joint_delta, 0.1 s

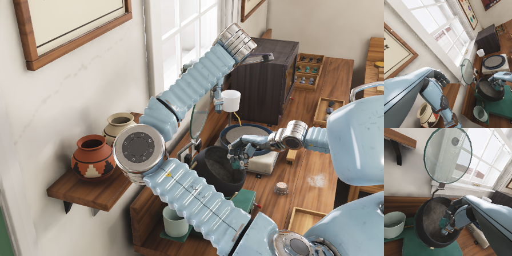R joints 61 50 -58 80 -123 40 -129, 682 -109 280, -3 34 -94, 99 11 1, 20, tips 16 73 128, 26 111 127, 6 107 127, -11 104 122, -28 107 106. L joints 101 57 -49 100 71 -99 60, 532 91 630, 0 0 -100, -100 0 0, 108, tips 16 -23 126, 25 -155 127, 6 -155 127, -11 -156 122, -28 -156 103. Torso joints 621. Camera -360 528 1091, 80 -36 -49, -41 -91 -1

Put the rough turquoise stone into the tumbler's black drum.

R517410483375502458471485t502518494i498486497m500491497r500500500l500500500 L500500500500501500500500
